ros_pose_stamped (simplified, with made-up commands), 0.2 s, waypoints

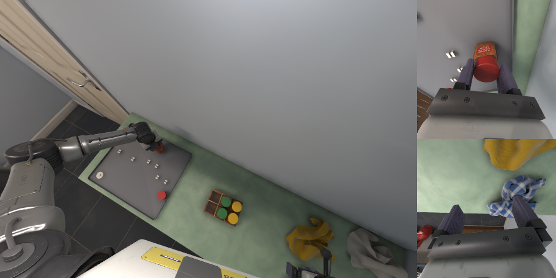R 50 -400 169, 0 0 -100, 0 -100 0, 94. L 402 369 91, 0 0 -100, 80 -60 0, 47. Base. Head 15 69. Camera 214 15 884, 35 9 -93, 26 -97 0
right_pose: {position: {x: 0.0501, y: -0.3995, z: 0.1692}, orientation: {x: -1.000, y: 0.000, z: -0.001, w: 0.001}}
right_gripper: {position: 0.0940}
left_pose: {position: {x: 0.4019, y: 0.3685, z: 0.0910}, orientation: {x: 0.894, y: 0.447, z: -0.001, w: 0.001}}
left_gripper: {position: 0.0467}
base: {forward: 0.0000, left: 0.0000, turn_left: 0.000}
head: {pan: 0.262, tilt: 1.199}

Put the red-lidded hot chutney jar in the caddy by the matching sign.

right_pose: {position: {x: 0.0504, y: -0.3998, z: 0.1691}, orientation: {x: -1.000, y: 0.000, z: -0.001, w: 0.001}}
left_pose: {position: {x: 0.4019, y: 0.3686, z: 0.0910}, orientation: {x: 0.895, y: 0.447, z: -0.002, w: 0.001}}
left_gripper: {position: 0.0361}
base: {forward: 0.0000, left: -0.0001, turn_left: 0.000}
head: {pan: 0.263, tilt: 1.199}
